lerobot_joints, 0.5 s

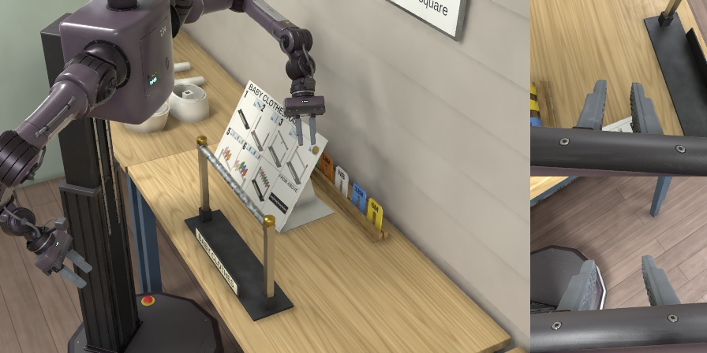R joints -17 86 -110 112 73 2 -126, 71 -373 177, 62 17 -77, 26 -97 0, 46. L joints 61 72 -76 112 -45 6 -119, 481 180 321, 28 -58 -77, -90 -43 0, 24. Torso joints 861. Base. Camera 926 -1574 1430, -25 79 -56, 95 31 0
{"right_j1.pos": -16.7, "right_j2.pos": 86.5, "right_j3.pos": -109.7, "right_j4.pos": 112.3, "right_j5.pos": 73.3, "right_j6.pos": 1.6, "right_j7.pos": -126.0, "right_grip.pos": 42, "left_j1.pos": 61.2, "left_j2.pos": 72.1, "left_j3.pos": -76.2, "left_j4.pos": 112.1, "left_j5.pos": -45.0, "left_j6.pos": 6.2, "left_j7.pos": -119.0, "left_grip.pos": 22, "t1.pos": 860.8, "forward.pos": 0.0, "left.pos": 0.0, "turn_left.pos": 0.0}

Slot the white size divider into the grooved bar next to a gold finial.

{"right_j1.pos": -16.7, "right_j2.pos": 86.5, "right_j3.pos": -109.7, "right_j4.pos": 112.3, "right_j5.pos": 73.4, "right_j6.pos": 1.6, "right_j7.pos": -126.0, "right_grip.pos": 42, "left_j1.pos": 61.4, "left_j2.pos": 73.2, "left_j3.pos": -74.5, "left_j4.pos": 95.0, "left_j5.pos": -45.4, "left_j6.pos": 16.2, "left_j7.pos": -125.6, "left_grip.pos": 22, "t1.pos": 860.8, "forward.pos": 0.0, "left.pos": 0.0, "turn_left.pos": 0.0}
